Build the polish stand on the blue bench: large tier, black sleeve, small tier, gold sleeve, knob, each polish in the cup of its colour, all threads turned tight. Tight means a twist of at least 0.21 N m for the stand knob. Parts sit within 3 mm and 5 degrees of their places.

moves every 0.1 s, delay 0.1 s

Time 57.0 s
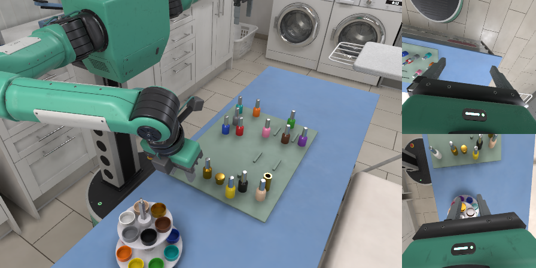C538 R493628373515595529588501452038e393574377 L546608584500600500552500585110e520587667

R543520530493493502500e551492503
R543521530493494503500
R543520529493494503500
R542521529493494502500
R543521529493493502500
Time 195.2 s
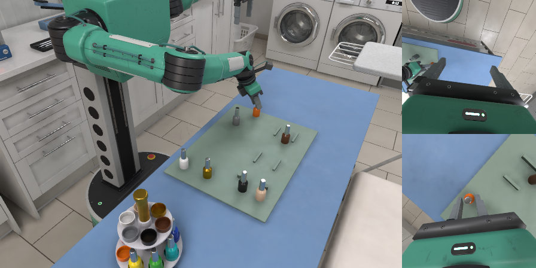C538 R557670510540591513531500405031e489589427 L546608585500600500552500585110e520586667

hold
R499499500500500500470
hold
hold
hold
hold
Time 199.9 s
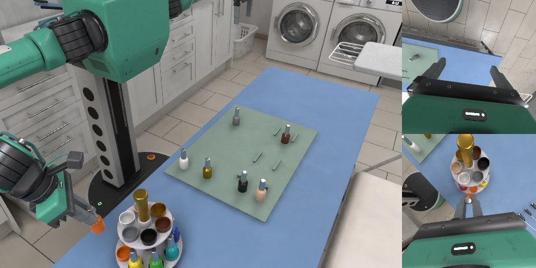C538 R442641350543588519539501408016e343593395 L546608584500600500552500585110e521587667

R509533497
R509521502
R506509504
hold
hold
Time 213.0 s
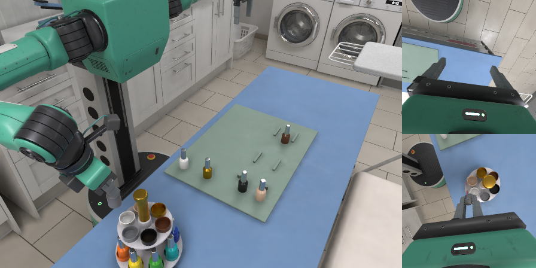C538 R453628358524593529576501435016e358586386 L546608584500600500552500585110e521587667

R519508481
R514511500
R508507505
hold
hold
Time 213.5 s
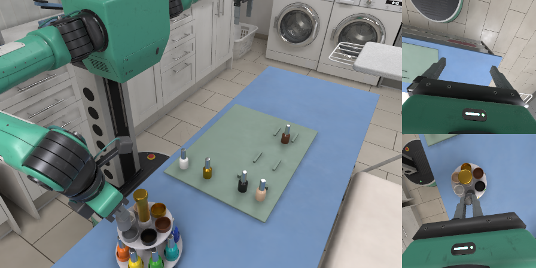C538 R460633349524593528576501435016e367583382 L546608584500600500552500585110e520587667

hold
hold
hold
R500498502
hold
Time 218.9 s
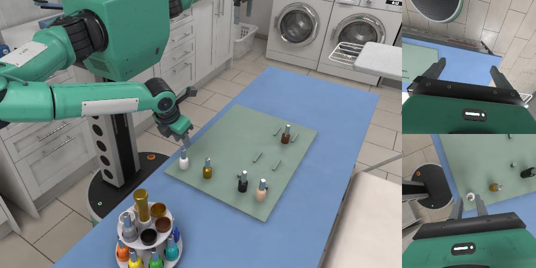C538 R487655435524593528575501433031e394581376 L546608585500600500552500585110e520587667

hold
R499500499
hold
hold
R499507501
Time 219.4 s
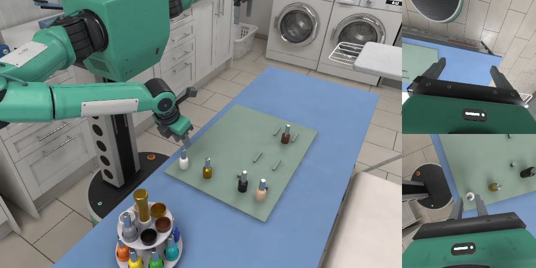C538 R487655434524593528575501433031e393581376 L546608585500600500552500585110e520587667

R499516501e505502499
R499525500e507506499
R499528500e508508499
R498526500e509509500
R499518500
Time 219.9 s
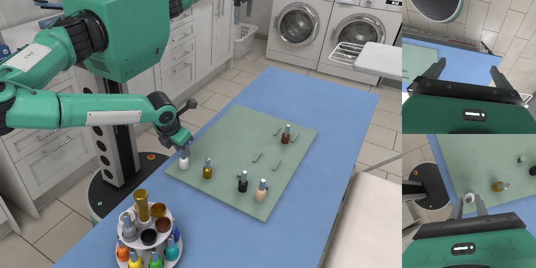C538 R487666434524593528575501434031e396584376 L546608585500600500552500585110e521587667

R499510500
hold
hold
R499499501500500500470
hold
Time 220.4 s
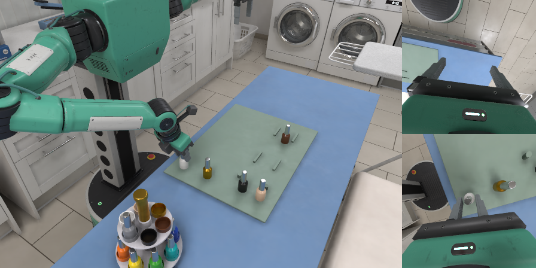C538 R487670434524593528575501433031e397585376 L546608585500600500552500585110e520587667

hold
hold
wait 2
R499490500
R499480499500501500500
R498467497500506500500
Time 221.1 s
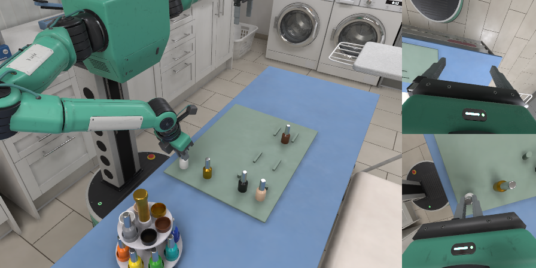C538 R487668434524593528575501433016e397585376 L546608585500600500552500585110e520587667

R496459493500511500500
R490459482500514500500
R484465470500517500500e458494506
R478474460500518500500e451500509
R476481455500518500500
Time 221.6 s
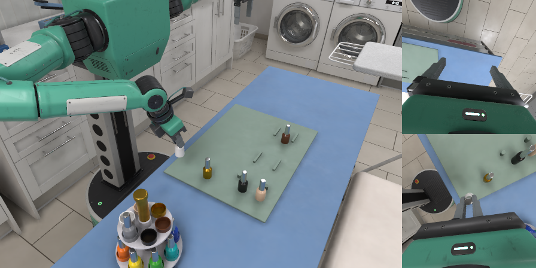C538 R483650427529593523560501420016e383581378 L546608585500600500552500585110e520587667

R475486452500517500500
R474488452500517500500
R474488452500517500500
R474487452499517500500
R474486451499517500500
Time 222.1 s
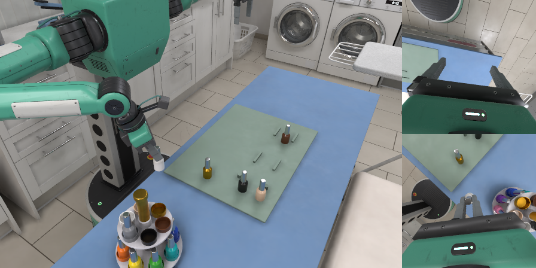C538 R470642402535593513532501405016e358587386 L546608584500600500552500585110e520587667

R474487452500517500500
R474487451500517501500
R477487451499517501500
R484488452499517500500e494504505
R492490456500516500500e503503500
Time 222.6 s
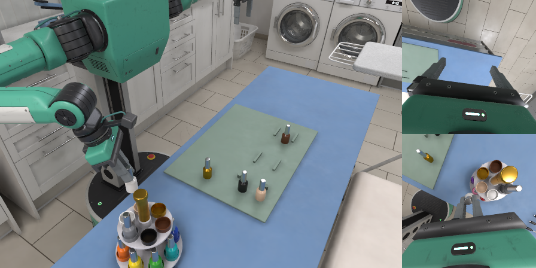C538 R457635376537593501501501400016e346591393 L546608584500600500552500585110e521587667

R500492467500512500500
R505495479499508500500
R504497490
R501498498499502500500
hold
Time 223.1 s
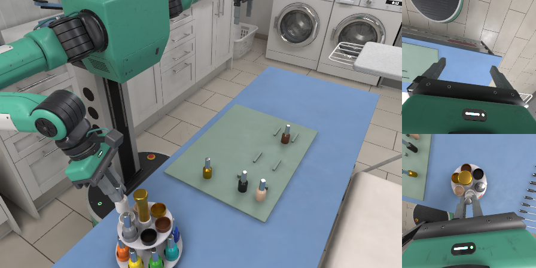C538 R457632361536593494482501402016e348591391 L546608584500600500552500585110e521587667

hold
hold
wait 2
R500499502
hold
hold
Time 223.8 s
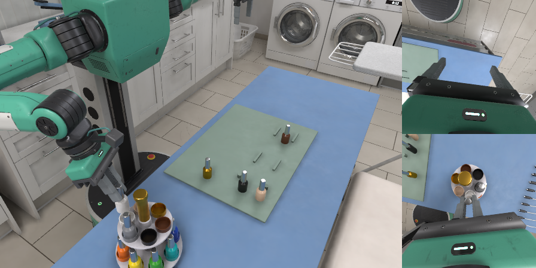C538 R457632361536593493481500402016e348591391 L546608584500600500552500585110e521587667

hold
R501505501
R502512500
R502515500
R501514500
R500512501
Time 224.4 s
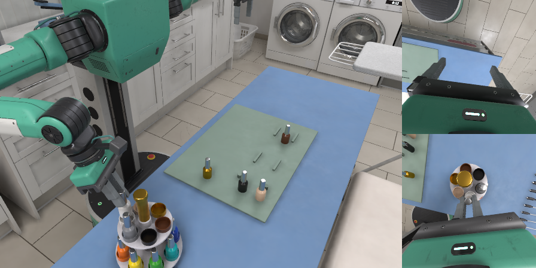C538 R458637361536593493481500402016e349591391 L546608584500600500552500585110e521587667

R499510501
R499508501
R499507501
hold
hold
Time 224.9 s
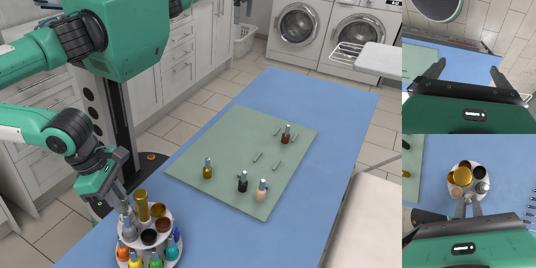C538 R458643361536593493481500402016e349591391 L546608584500600500552500585110e521587667

hold
R499499500501500500511
hold
hold
hold
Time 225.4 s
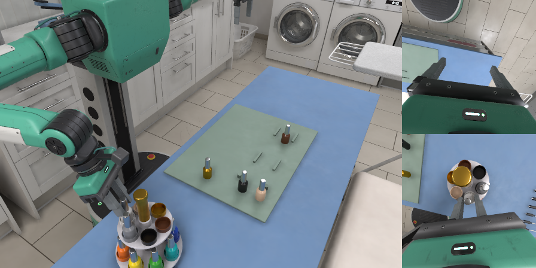C538 R458643361536593494481501402027e349591391 L546608584500600500552500585110e521587667

R499495501
R497486502
R495473503499500500504
R494461505500500501500
R498464517500500502500
R506480535501500503500
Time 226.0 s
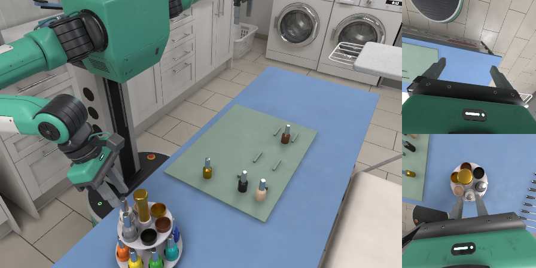C538 R456633361536593494481501402031e348591391 L546608584500600500552500585110e521587667

R516497545501500504500
R527505546501500504500
R536508541501500504500
R540509537501500504500e546480480
R542509535500500503500e551476482
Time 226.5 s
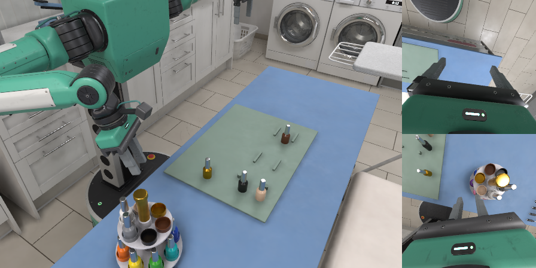C538 R467630382530595495481501402031e358586386 L546608584500600500552500585110e521587667

R542508534500500503500e554478484
R542508534501500503500e559481487
R542509534501500503500
R542509534501500503500
R542508534501500503500
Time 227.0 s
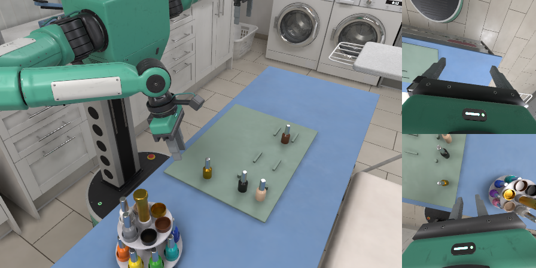C538 R489635399523597495481500402031e387575378 L546608584500600500552500585110e521587667

R543508534501500502500
R542508534501500502500e561490506
R541509533500500503500
R542508533500500503500
R542508533501500503500
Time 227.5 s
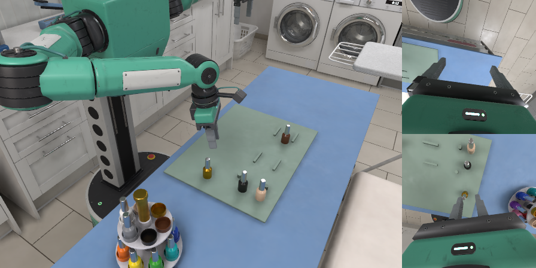C538 R512640417517598497480500402031e420570379 L546608585500600500552500585110e520587667

R541508534501500503500
R541508533501500502500e555502523
R541509533501500502500e554501527
R542508533501500503500e553505530
R541508533500500503500
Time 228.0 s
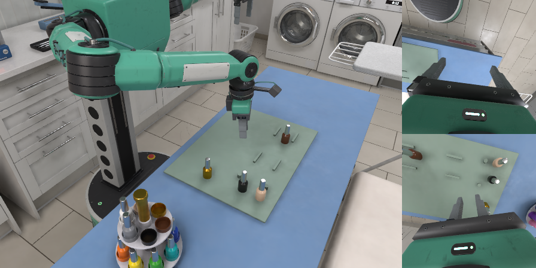C538 R535645434511599498480500402031e450570390 L546608585500600500552500585110e520587667

R542509534500500503500
R541509533501500502500
R541508532501501502500
R541508532501501503500
R540508532500500502500
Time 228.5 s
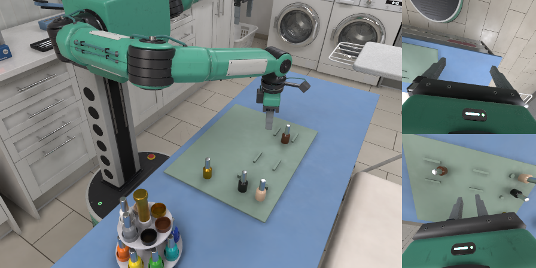C538 R558651452504600499479500402031e475576409 L546608585500600500552500585110e520587667

R538508530500500502500
R532506525500500502500
R522504517
R512501509500500500500
R504500503
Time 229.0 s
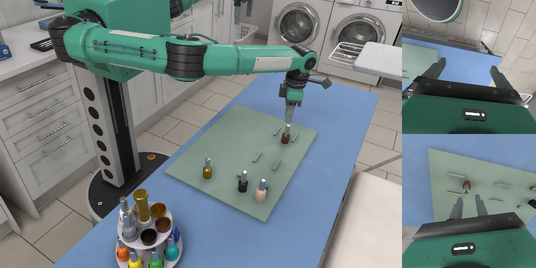C538 R576655466499600500479499402031e491583432 L546608585500600500552500585110e521587667

hold
hold
hold
hold
hold
R498498498
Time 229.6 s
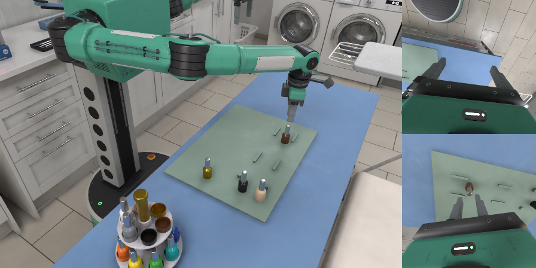C538 R578655467499600500479499402031e492584434 L546608585500600500552500585110e520587667

hold
hold
R498499500
hold
R498500499
R498507499
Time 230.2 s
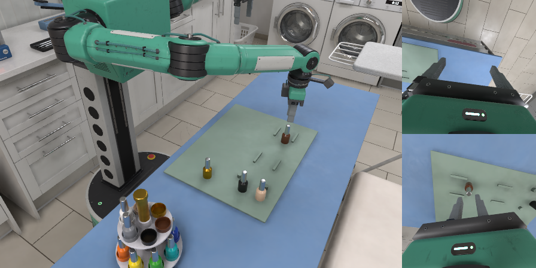C538 R578655467499600500479499402031e492584433 L546608585500600500552500585110e521587667

R498516500
R499525500
R499529500
R498526500
R498518500
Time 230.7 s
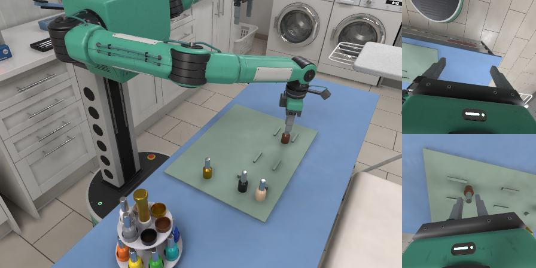C538 R578666467499600500479499402031e492589434 L546608585500600500552500585110e521587667

R499509500
R499503499
hold
R498499499500500500470
hold
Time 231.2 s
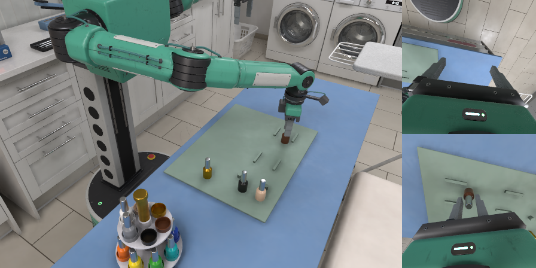C538 R578670467499600500479499402030e493592435 L546608585500600500552500585110e521587667

hold
hold
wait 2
R498489500
R497479499
R492469492
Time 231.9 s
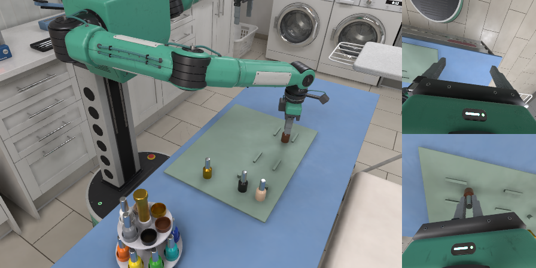C538 R577667467499600499479499402016e492591435 L546608585500600500552500585110e521587667

R485465484
R475470472
R467479464e473481459
R463486459e470484458
R462489458
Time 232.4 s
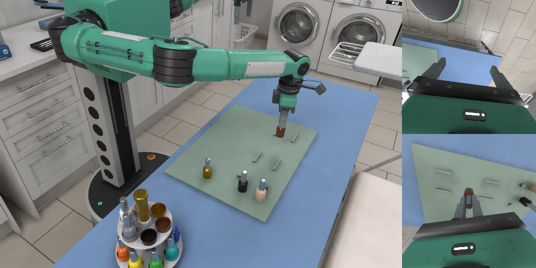C538 R567654454500600499479499402016e484581420 L546608585500600500552500585110e521587667

R461490458
R462490458
R462491458501499500500
R462491457
R462490457
